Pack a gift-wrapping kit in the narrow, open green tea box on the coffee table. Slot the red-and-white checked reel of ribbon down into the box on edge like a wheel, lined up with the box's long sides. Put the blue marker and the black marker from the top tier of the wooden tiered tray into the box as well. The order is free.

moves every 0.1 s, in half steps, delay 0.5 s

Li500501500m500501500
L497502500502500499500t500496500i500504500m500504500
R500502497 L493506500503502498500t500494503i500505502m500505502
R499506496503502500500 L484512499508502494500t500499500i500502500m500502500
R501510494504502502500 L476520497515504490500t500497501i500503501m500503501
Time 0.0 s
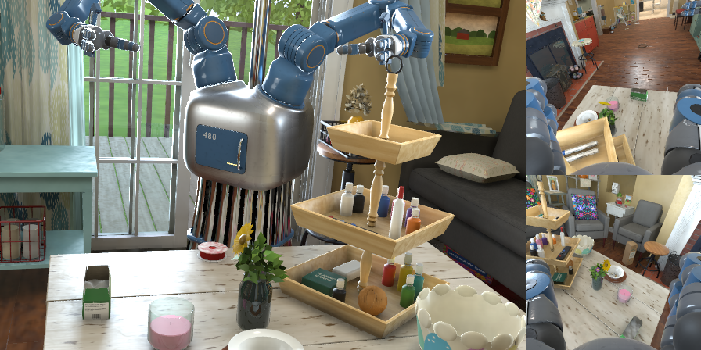C515 R406533654577509437438490422115t500428616i515570617m485570617e395478738 L568523656420512441442510581114t500572616i515429617m485429617e599496761

R501514492506502501500 L468528496521506485500t500490503i500508502m500508502
R501518487507502503500 L459536494525506483500t500499500i500499500m500499500
R500522483508504501500 L454538493528508480500t500496501i500504501m500504501
R500524483510506503500 L452540495529508479500t500505497i500497498m500497498
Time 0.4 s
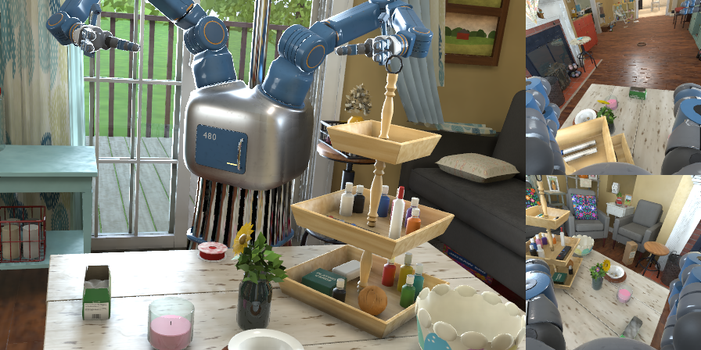C515 R406533654577509437438490423115t500428616i515570617m485570617e395478738 L567524656420515442443509581113t500568617i515433618m485433618e598496761

R501528480512506504500 L452540495529508479500t500501500i500501500m500501500
R503534476514506502500 L453540496529508482500t500495502i500504501m500504501
R502538474515506504500 L452540495529508482500t500502499i500497499m500497499
R502538474513506505500 L452540495529508479500t500503498
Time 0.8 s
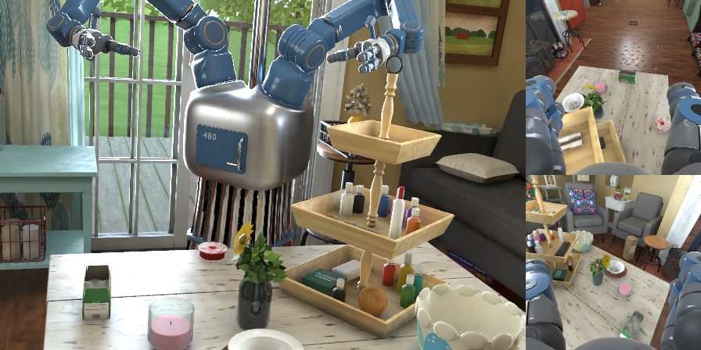C515 R406536652576513436437492423115t500428616i515570617m485570617e395478737 L560530655420530448446503584104t500563619i515437619m485437619e596486755

R502538472515508504500 L452540495529508479500
R502540472515508504500 L452540495528508480500
R503540473516506506500 L452540495528508480500
R502540474516508506500 L454540493528508480500
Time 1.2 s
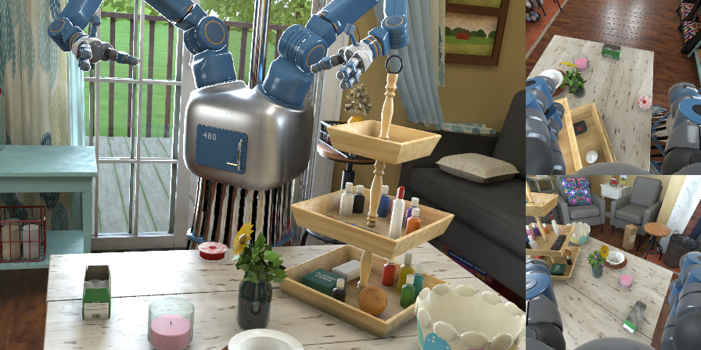C515 R406544646572521434433499426115t500428616i515570617m485570617e395480733 L548540653424554464452489587103t500563619i515438619m485438619e591473741

R500538473513508505500 L452542497526510482500
R503540473513508505500 L451546500520512483500
R503540473515510504500 L453552503512516486500
R502540474515510504500 L455558509504522492500
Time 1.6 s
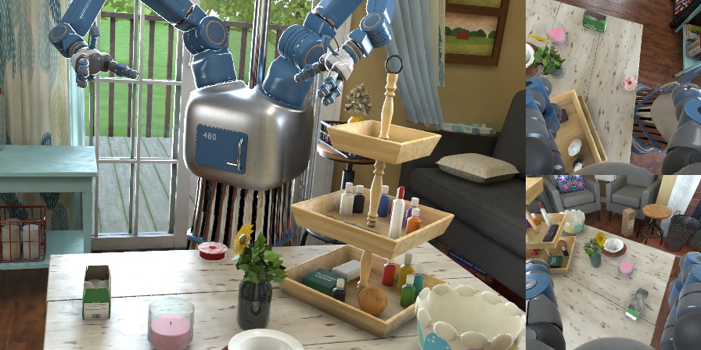C515 R407553640568531434429504429115t500428616i515570617m485570617e395483728 L537549652432571483455477586111t500567616i515434618m485434618e582462722

R503540476513510505500 L455566517497526500500
R506538477512510506500 L457572523492530503500
R507538475513510505500 L458574527488532504500
R504540475513510505500 L455574527486532505500
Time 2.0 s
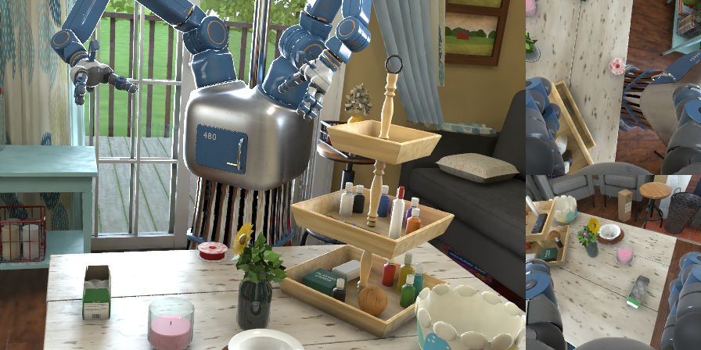C515 R407561634563541434425509435115t500428616i515570617m485570617e396486722 L527559651442581502458468585111t500568616i515434618m485434618e562454700

R504540475512510506500 L457574526487534506500
R504540475512512506500 L457572526487534506500e463558433
R506538477512512504500 L456572524485534506500e462560439
R504538478511510505500 L457574526485534506500e464564442
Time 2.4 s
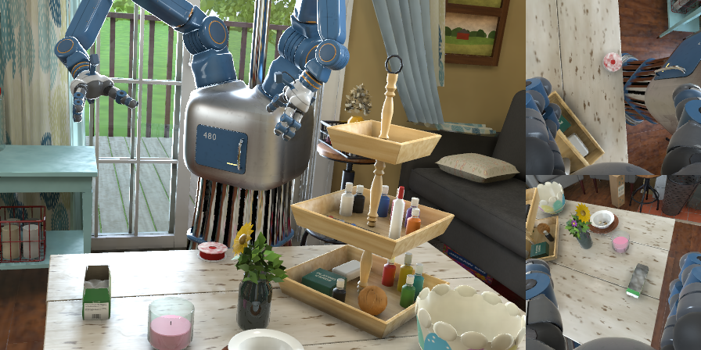C515 R408570629556550434420513442115t500428616i515570617m485570617e398489717 L517574655444582512477470593111t500568616i515434618m485434618e538457679

R502534479511508505500 L457572526486532505500
R505530482511508505500 L456572524486532505500
R504526485508508504500 L456572524486532505500
R502522486505508504500 L457572526486532505500
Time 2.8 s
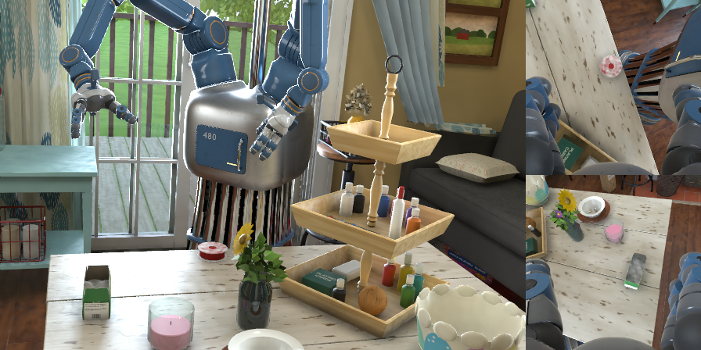C515 R409579623549558435415515450115t500428616i515570617m485570617e401493710 L506591660445581519503479598111t500568616i515434618m485434618e530469663

R502518489504506502500 L462564522488530504500
R501514492506504501500 L467554519491526504500
R501508494504502502500 L476538514492518503500
R502506496 L485524510494510502500
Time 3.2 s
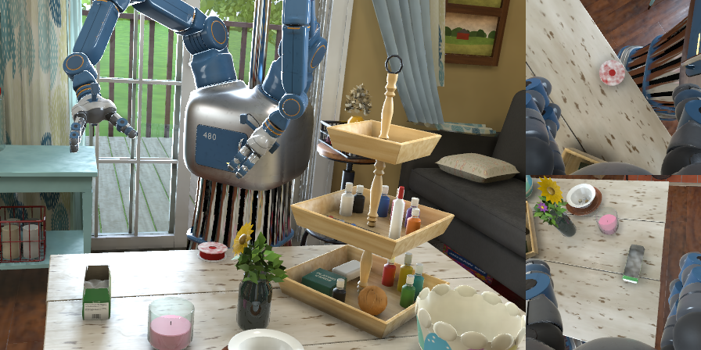C515 R410587618543565437411516457115t500428616i515570617m485570617e405497705 L496608666447581524528490595111t500568616i515434618m485434618e522484651

L493512505498506501500
L498502501500502500500
hold
hold
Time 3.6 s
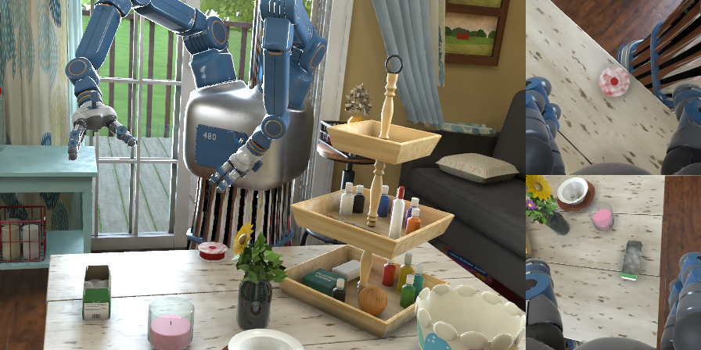C515 R410591616539568438410517461115t500428616i515570617m485570617e407499702 L488621670450582529548498588111t500568616i515434618m485434618e513499646

L501500502
R501502502 L501504502
R501512502e507512495 L500514500e494514502
R500526500e507526495 L500526500e494526502
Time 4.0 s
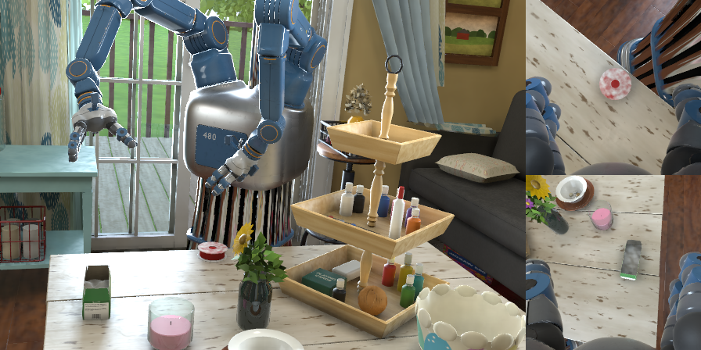C515 R410591615539568438409516461115t500428616i515570617m485570617e407500701 L487623671451582529551500586111t500568616i515434618m485434618e510502645

R500540500e502538499 L500538500e497538500
R500546500e497544500 L500546500e498548497
R501544502e497542500 L500544500e499546498
R500538500e500538500 L500538500e500540500
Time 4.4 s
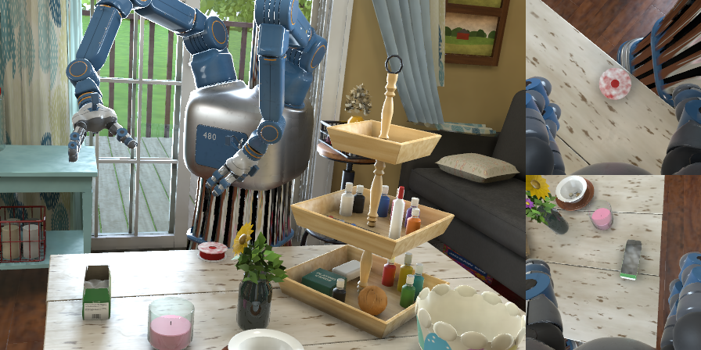C515 R410592616539568438409516461115t500428616i515570617m485570617e407500701 L487624671451582529551500586111t500568616i515434618m485434618e510503645

R500536500e500538500 L501536502e500538500
R500534500e500536500 L501536502e500536500
R500536500e500536500 L500536500e500538500
R501536502e500536500 L500536500e500536500
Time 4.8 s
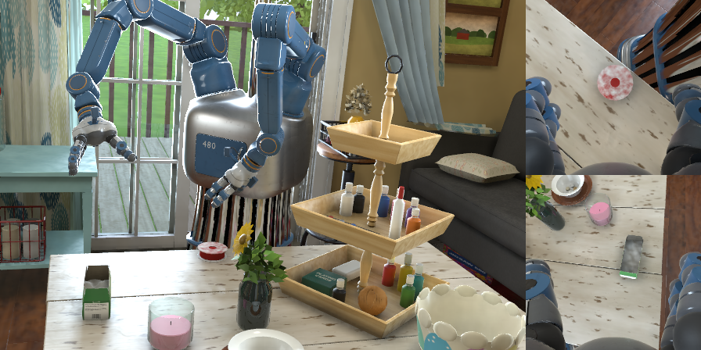C515 R410601616539568438409516461115t500428616i515570617m485570617e408508700 L487633671451582529551500586111t500568616i515434618m485434618e509511645

R501536502e500536500 L501536502e500538500
R500532500e501534502 L501534502e501534502
R500536500e501538502 L500536500e501536502
R501540502e500540500 L500540500e500540500
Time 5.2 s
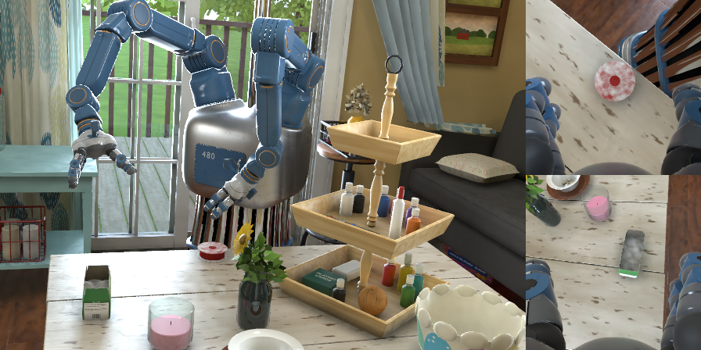C515 R410610615539568438409516461115t500428616i515570617m485570617e407516700 L487642671451582529551500586111t500568616i515434618m485434618e509520645

R500538500e500538500 L500538500e500540500
R500536500e500538500 L500536500e500536500
R501530502e501532502 L500530500e501530502
R501518502e502520503 L501518502e501518504
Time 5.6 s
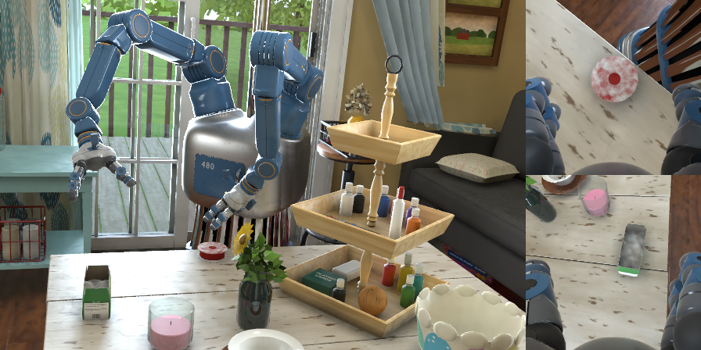C515 R410618615539568438409516461115t500428616i515570617m485570617e408524700 L487650671451582529551500586111t500568616i515434618m485434618e509528645

R500504500e500510503
hold
hold
hold
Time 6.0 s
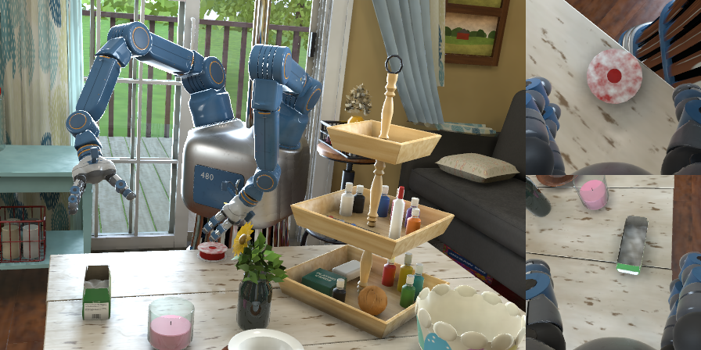C515 R410626616539568438409516461115t500428616i515570617m485570617e408533700 L487658671451582529551500586111t500568616i515434618m485434618e509536645

hold
L495508503t500496500i500504500m500504500
L489518508
L479532512t500496500i500504500m500504500
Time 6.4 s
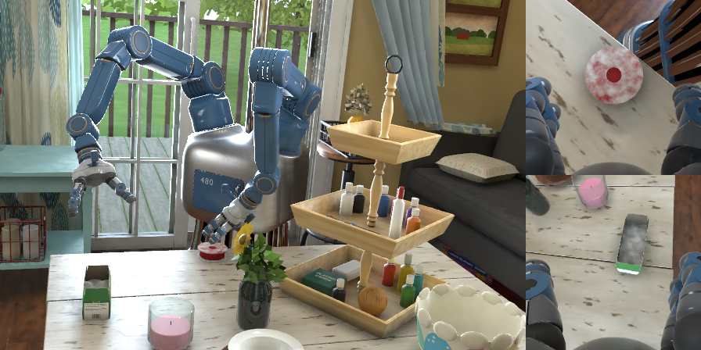C515 R410627615539568438409516461115t500428616i515570617m485570617e408536701 L487659671451582529551500586111t500568616i515434618m485434618e509538645

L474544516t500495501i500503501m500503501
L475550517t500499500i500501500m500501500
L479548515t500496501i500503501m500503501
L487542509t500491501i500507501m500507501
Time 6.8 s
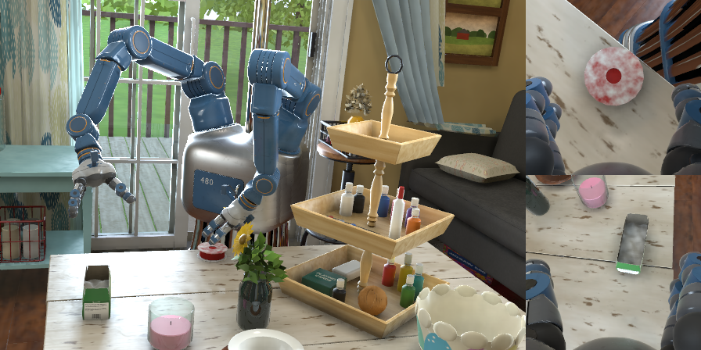C515 R410628615539568438409516461115t500428616i515570617m485570617e408536701 L486661672451582529551500586107t500566616i515436618m485436618e509539645

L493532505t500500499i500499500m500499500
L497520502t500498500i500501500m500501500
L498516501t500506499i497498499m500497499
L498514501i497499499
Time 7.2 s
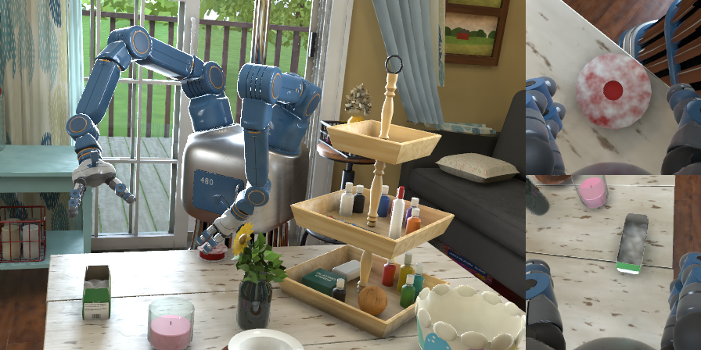C515 R410628615539568438409516461115t500428616i515570617m485570617e408536701 L481671675451582529551500586100t500562617i515439618m485439618e504549644

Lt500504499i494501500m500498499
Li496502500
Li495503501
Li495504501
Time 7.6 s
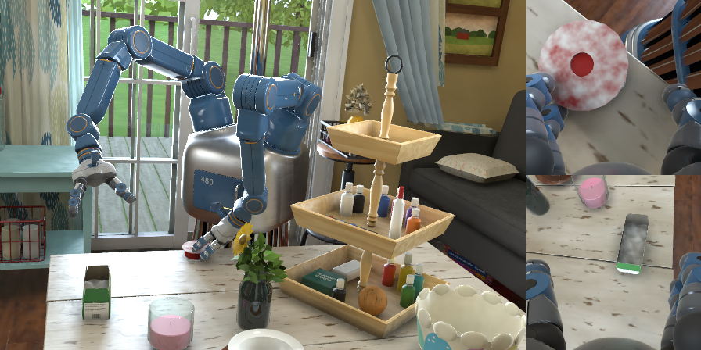C515 R410627616539568438409516461115t500428616i515570617m485570617e408536701 L479676676449582528551502586096t500559617i520438618m485441619e501556644

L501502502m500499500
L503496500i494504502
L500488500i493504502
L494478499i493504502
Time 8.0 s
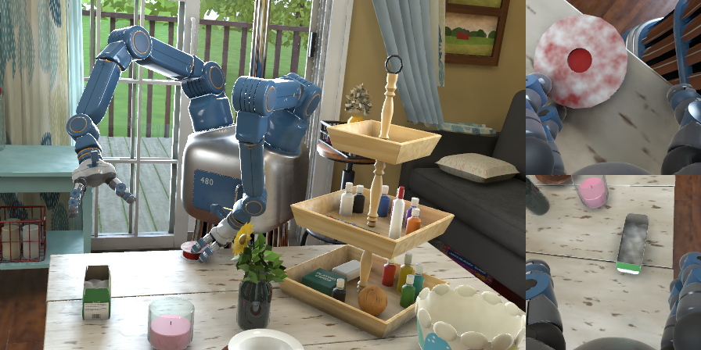C515 R410628616539568438409516461115t500428616i515570617m485570617e408536701 L479677676450582528551501586103t500563616i519436616m485439618e501557644

L485470496i494503501
L467476494i499500500
L452488495i503499500
L453500496500502500500
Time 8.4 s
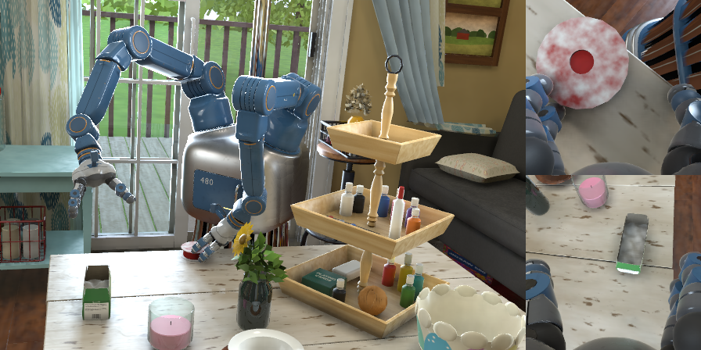C515 R410628615539568438409516461115t500428616i515570617m485570617e408536701 L479676676450582528551501586103t500563616i517437617m485438618e501557644

L462512498i503498500
L478522501i501499499
L493526500
L500520503
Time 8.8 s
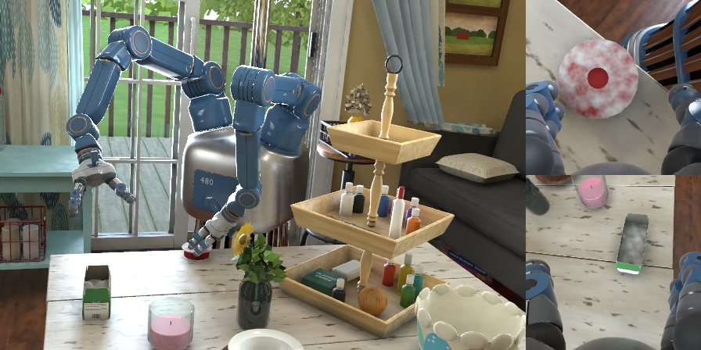C515 R410628615539568438409516461115t500428616i515570617m485570617e408536701 L474672675451582529551500586101t500563616i512440618m485438618e500551646

L501512502
L500506500
hold
hold
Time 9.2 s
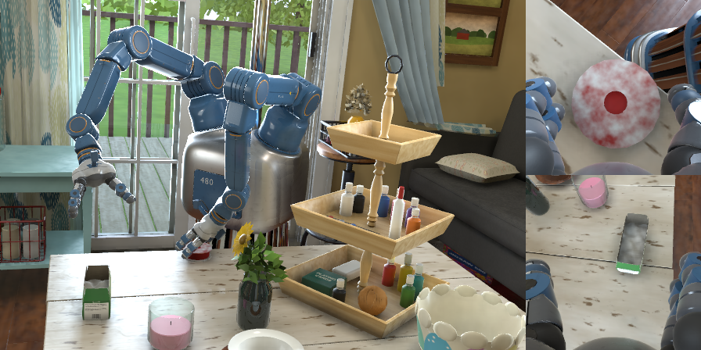C515 R410628616539568438409516461115t500428616i515570617m485570617e408536701 L467675674451582530551500586102t500563616i515439618m485438618e495553647

Rt500501500i500497500m500497500 Lt500497500i500503500m500502500
Rt500508500i500492500m500492500 Lt500495500i500506500m500504500
Rt500512500i500488500m500488500 Lt500495500
Rt500511499i500489499m500489499 Lt500495500i500506500m500504500
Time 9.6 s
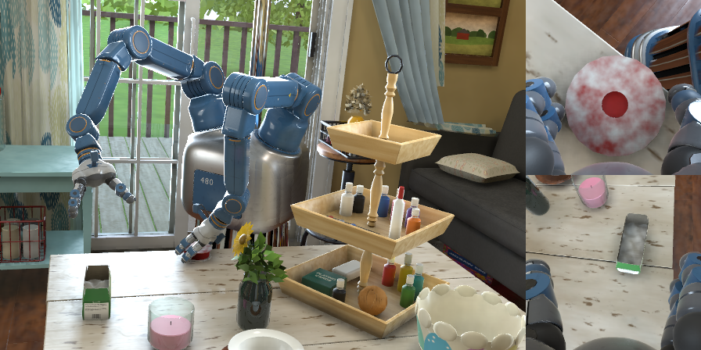C515 R410628615539568438409516461115t500428616i515570617m485570617e408536701 L467677674451582529551500586102t500563616i515438617m485438618e495556647

Rt500510499i500490499m500490499 Lt500495500i500506500m500504500
Rt500511500i500489500m500489500 Lt500495500i500506500m499504500
Rt500512500i500488500m500488500 Lt500495500i500506500m499505500
Rt500502500i500499500m500499500 Lt500495500i500506500m499505500
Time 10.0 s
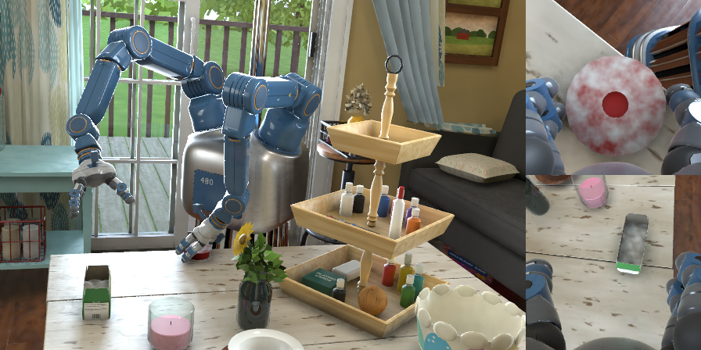C515 R410628615539568438409516461109t500433617i515565618m485565618e408536701 L467677674451582529551500586096t500560616i515442617m485440618e495556647

Rt500503500i500497500m500497500 Lt500495500i500506500m499505500
Rt500502500i500498500m500498500 L501500502t500501500i500500501m499505500
Rt500505500i500495500m500495500 Lt500501500m499505500
Ri500495500m500495500 Lt500498500i500502500m500501500
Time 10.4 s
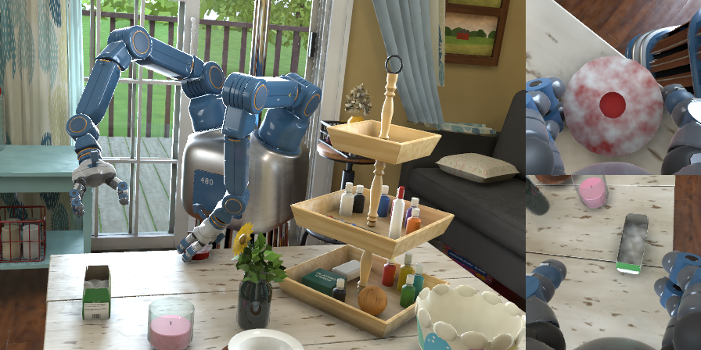C515 R410628615539568438409516461083t500446616i515552617m485552617e408536701 L467677674451582529551500586086t500555616i515448617m485443617e495556647

Rt500501500i500499500m500499500 Lt500494500i500505500m500503501
Rt500504500i500497500m500497500 Lt500490500i500507500m500505501
R501498502502500499500t500501500i500499500m500499500 Lt500490500i500508500m499507501
R505496507503500498500t500504500i500497500m500497500 L500496500m499508500
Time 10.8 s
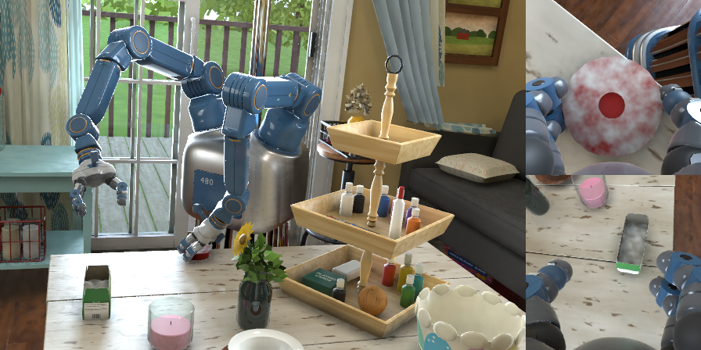C515 R410628615539568438409516461075t500450616i515548618m485548618e408536701 L467677674451582529551500586082t500553616i515450617m485447617e495556647

R509494513504502495500t500501500i500499500m500499500 L500488500i500509500
R521488527508502487500 L500478500
R530482540511500480500 L500466500m500507500
R538478551514500475500 L500452500501498502500
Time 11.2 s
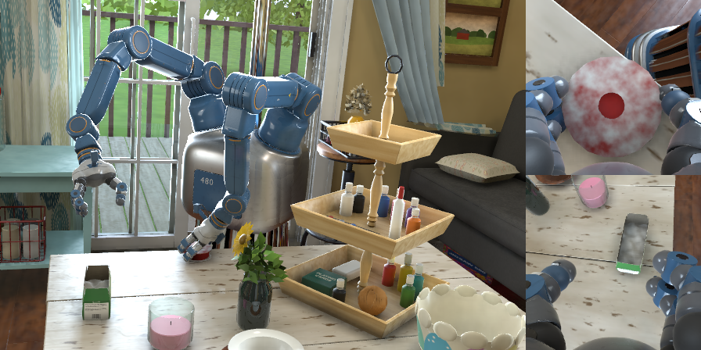C515 R410628616539568438409516461069t500453616i515545618m485545618e408536701 L467677674451582529551500586080t500551616i515450617m485447617e495556647

R544476559519500472500 L500442497
R549472563520500469500 L501432492503498505500
R549472563520502469500 L504426488505496507500
R548472564520502469500 L505418482504494509500
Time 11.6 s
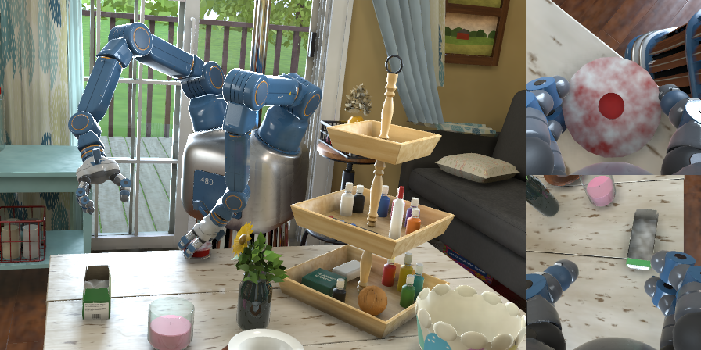C515 R413626620543568441411525463065t500455616i515543618m485543618e408533702 L467674674451582529551500586078t500550616i515451618m485448617e495554647

R548474564521500468500e503476515 L506414477506494513500
R548474561521500468500e504480512 L507412475506494515500
R549472559520500469500e500484514 L509412474503496515500
R545474561520500469500 L510410476502500516500
